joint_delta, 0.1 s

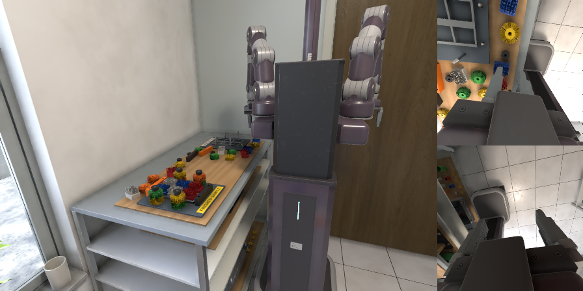R joints 20 10 21 129 0 19 -20, 307 -277 191, 0 0 -100, 0 -100 0, 94. L joints 28 15 21 133 5 11 -37, 280 301 163, 0 -2 -100, -8 -100 2, 29. Torso joints 781. Base. Camera -1042 -30 494, 87 37 -31, 38 -92 -5

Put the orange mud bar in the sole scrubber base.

R499500500500498500503500 L612525509482478483400500 B500500500
